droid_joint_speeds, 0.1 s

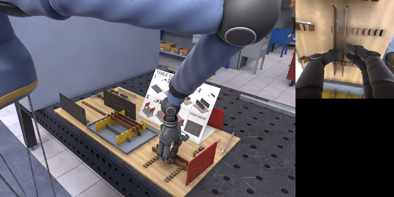R joints 71 88 -118 117 -42 -24 -50, 405 -605 49, 10 -3 -99, -93 34 -10, 11, tips 0 -17 176, 15 16 178, -15 16 178. Torso joints 891. Base. Camera -388 -810 725, 83 34 -44, 38 -92 2

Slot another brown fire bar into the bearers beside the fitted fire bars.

[0.00, 0.00, 0.00, 0.00, 0.00, 0.00, 0.00, 0.99, 0.000, 0.000, 0.000, 0.000, 0.000, 0.000, 0.000, 0.000, 0.000, 0.000, 0.000, 0.000, 0.00]
